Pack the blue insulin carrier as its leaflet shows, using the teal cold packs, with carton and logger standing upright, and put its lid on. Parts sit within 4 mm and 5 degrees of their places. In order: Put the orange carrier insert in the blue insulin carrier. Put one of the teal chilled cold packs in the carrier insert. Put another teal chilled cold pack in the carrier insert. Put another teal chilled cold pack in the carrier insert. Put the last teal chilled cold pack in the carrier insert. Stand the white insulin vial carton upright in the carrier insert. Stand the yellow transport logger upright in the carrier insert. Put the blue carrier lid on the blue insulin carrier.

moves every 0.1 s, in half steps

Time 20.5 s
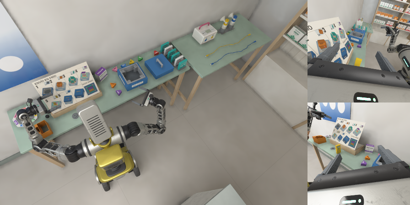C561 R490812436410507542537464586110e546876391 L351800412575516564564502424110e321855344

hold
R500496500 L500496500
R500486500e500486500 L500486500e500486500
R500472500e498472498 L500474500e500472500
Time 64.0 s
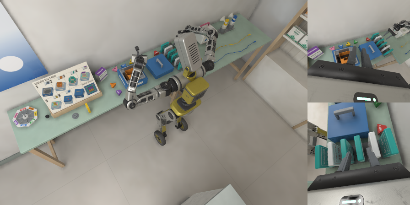C561 R584846602447574459439500579046e654774573 L497768497501553585600500499016e483793405

R474536478
R481530483 L500500500502502500500
R488522490
R495512495 L502500500500500500500
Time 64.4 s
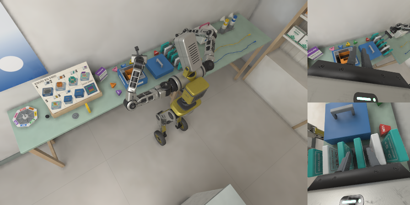C561 R580852598447574459439500579046e652776574 L497768497501553585600500498016e484793404

L500500500
hold
hold
R498508498
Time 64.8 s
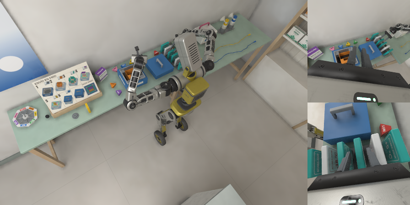C561 R580853598447574459439500579046e652776574 L497768497501553585600500499016e483793405

R493516495
R491518496
R493512495
R495508497
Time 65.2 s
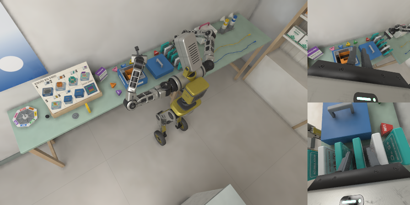C561 R578856597447574459439500579046e650778575 L497768497501553585600500499016e483793405

hold
hold
R500500500500500500460
R500500500500500500460
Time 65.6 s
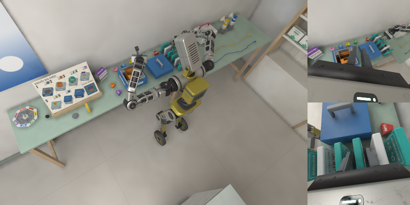C561 R578856597447574459439500579028e650778575 L497768497501553585600500499016e483793405

R500500500500500500472
hold
R500498500
R500482500
R500460500
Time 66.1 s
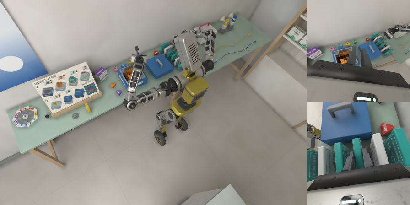C561 R578855597447574459439500579023e651777575 L497768497501553585600500499016e483793405

R500434500
R500414500
R500400500
R497396496
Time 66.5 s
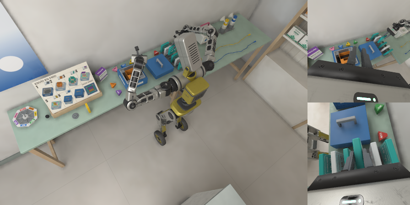C561 R578838597447575459439500579023e653769571 L497768497501553585600500499016e483793405

R485408484
R470426469
R450450450500502500500e495472487
R435472435500504500500e490480490
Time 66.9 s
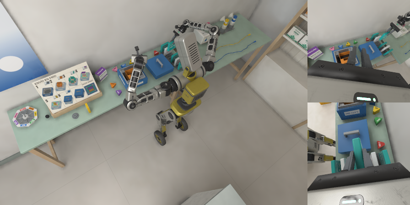C561 R572822591447575460440500580023e654761568 L497768497501553585600500499016e483793405

R427488426e485490497
R425496424500504500500e480498502
R425498424e472496501
R425498424498504502500e464494501
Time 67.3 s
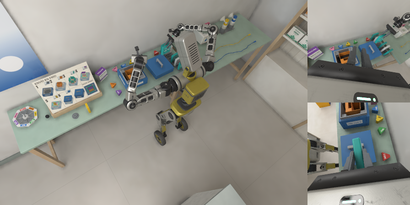C561 R555820574446575461442500581023e648759567 L497768497501553585600500499016e483793405

R425498424498504502500e458498504
R427500424500504500500e460522516
R430500428e465554529
R440500438498504502500e472582538
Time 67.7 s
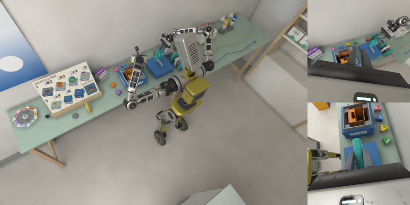C561 R539820557446575463444500583023e639764570 L497768497501553585600500499016e483793405

R462496462e483566528
R488496488e494530511
Re500506502
hold
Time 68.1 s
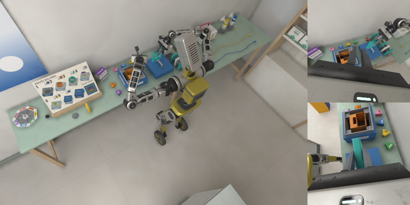C561 R534820553444574463445500583023e637772574 L497768497501553585600500499016e483793405

hold
R508498513500506500500
R520498531500512500500e528486495
R533496549500522500500e543480492 Le502498498
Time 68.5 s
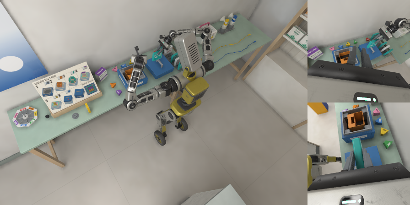C561 R536820556442574465449500586023e640771573 L497768497501553585600500499016e483793405

R540496560500530500500
R543496565500534500500
R545496565500536500500
R540496560502532500500
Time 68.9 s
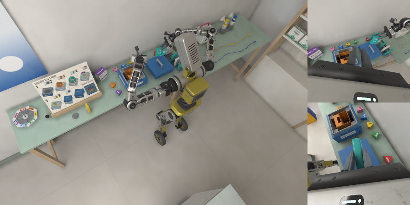C561 R545819570436574481472500596023e652767571 L497768497501553585600500499016e483793405

R533496547502526500500
R525496534500516500500
R516498521
R506498511500502500500
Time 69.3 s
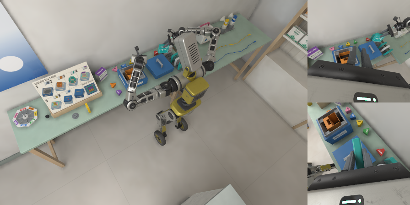C561 R551819577434574490484500599023e658766569 L497768497501553585600500499016e483793405

hold
R500498500
hold
hold
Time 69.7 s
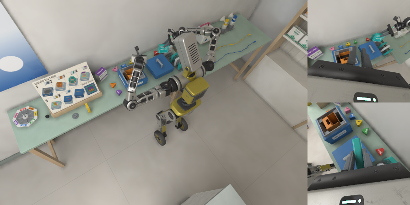C561 R551819578434574490485500599023e658766569 L497768497501553585600500499016e483793405

B496500501
B488500504
B476500508
B464500512
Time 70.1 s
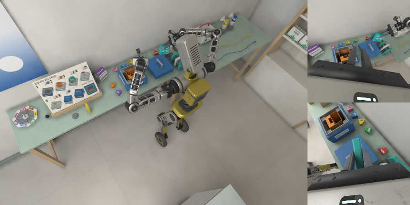C561 R552819574434574489483500599023e659766566 L499768492500553585600500500016e487793399

B453499515
B446499518
B440499520
B437499522
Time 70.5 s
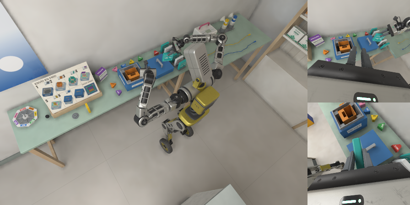C561 R561819549435574485477500597023e667766550 L513768464495553585600500506016e504793374

B436499522
B438499521
R500500500 B442499520
B448499518
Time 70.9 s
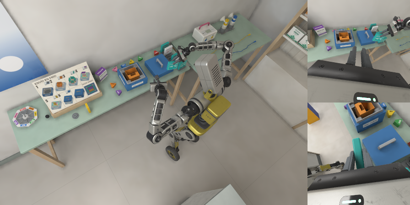C561 R572819524436574481471500596023e677766532 L529768436489553584599500512016e526793346

R500500502 B456499515
B466499511
B477499508
B489500504
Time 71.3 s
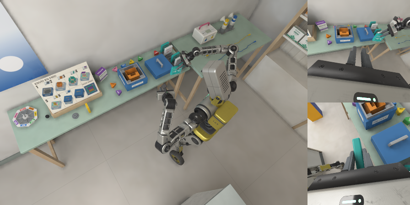C561 R578819513436574479468499595023e684766522 L538768424487553584599500515016e540793330

B500500505
B508500514
B515501528
R498500498 L500500498 B520501541
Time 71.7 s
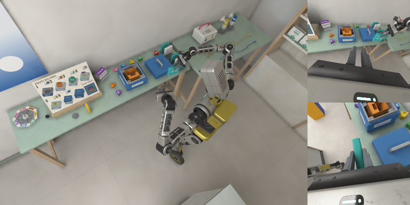C561 R569819511438574475463500593023e677766525 L534768420482553583598500521016e541793328

B525501552
B529502561
B533502568
R498498498 L498502498 B535502573
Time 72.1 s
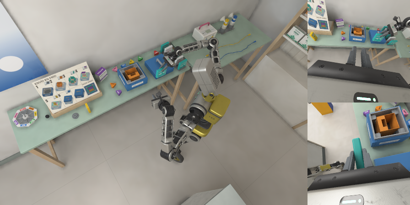C561 R540819503444574464446500584023e645766537 L523768407466553578592500540016e548793318

B536503574
B535503573
B534502570
B531502565
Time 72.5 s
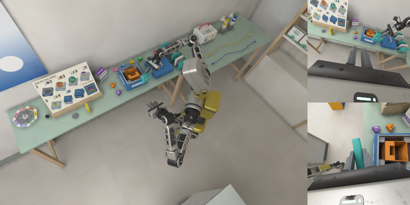C561 R509819487453574452428500570023e604766543 L514768390450553569581500559016e558793308

B527502556
B522501546
B517500535
L502498502 B511500522
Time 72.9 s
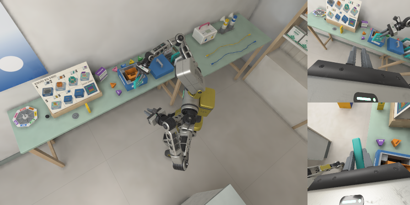C561 R494819475459574447420500561023e577766543 L511768379442553562573500568016e566793303

R503498504 B504500509
L500498502
L502498502
hold
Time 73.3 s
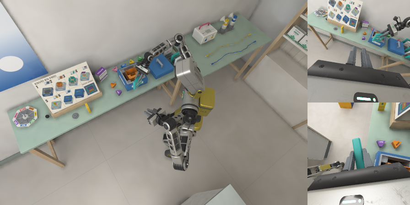C561 R493819474460574446420500559023e574766542 L511768378441553561572500569016e566793303

hold
hold
hold
R496500523500508500500
R491502549500516500500
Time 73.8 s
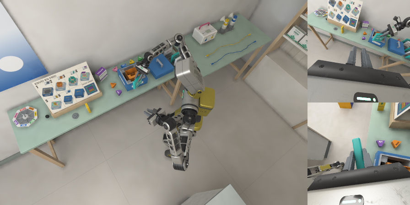C561 R492819476459574447421500561023e575766543 L511768378441553561572500569016e566793303

R486502568500524500500
R484504578500532500500
R483504583500536500500
R485508582500536500500
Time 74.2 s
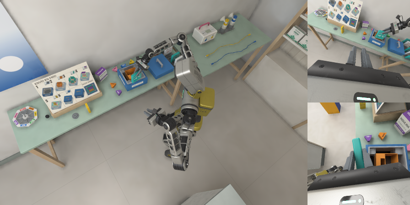C561 R489820492448574458437500577023e581766546 L511768378441553561572500569016e566793303

R488514567500530500500
R491518550500522500500
R493516530500512500500e503508506
R498512513
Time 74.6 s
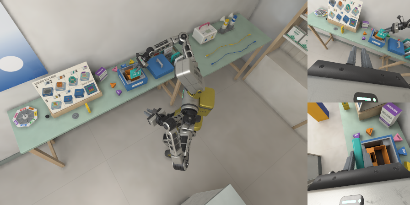C561 R487824503442574467451500587023e584766547 L511768378441553561572500569016e566793303

R500506502
R500502500
hold
hold
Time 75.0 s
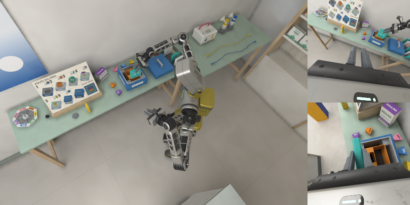C561 R486825504442574467451500587023e584767547 L511768378441553561572500569016e566793303

R502516500
R502536500
R502546500
R502548500500502500500
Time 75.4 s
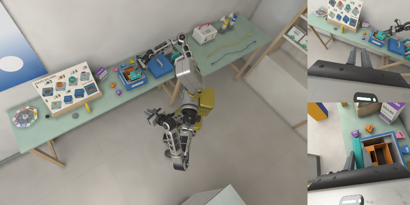C561 R487833504442574467451500587023e583768547 L511768378441553561572500569016e566793303

R502548500
R502548498
R502548500
R502548500
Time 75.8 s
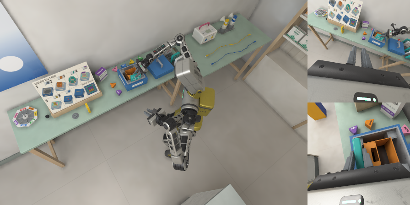C561 R487844504441574467451500587023e579770547 L511768378441553561572500569016e566793303

R502544500
R500540500
R500530500
R500518500
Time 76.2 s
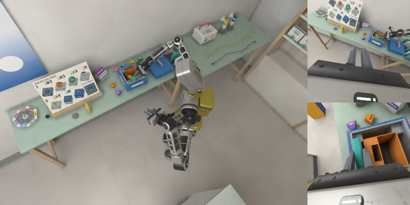C561 R487852504441574467451500587023e575772546 L511768378441553561572500569016e566793303

hold
hold
hold
R500500500500500500513
hold
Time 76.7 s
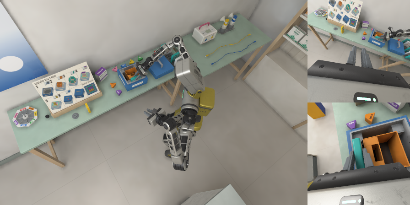C561 R487852504441574467451500587036e575772546 L511768378441553561572500569016e566793303

hold
hold
R502490500
R502466500
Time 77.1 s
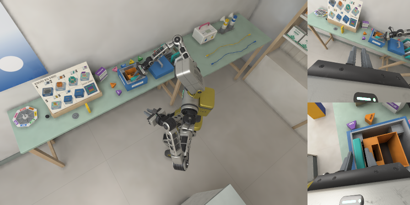C561 R487850504442574467451500587036e575772546 L511768378441553561572500569016e566793303

R503448506e528494511
R510442512e537496515
R525450534500506500500e553498521
R542466561500514500500
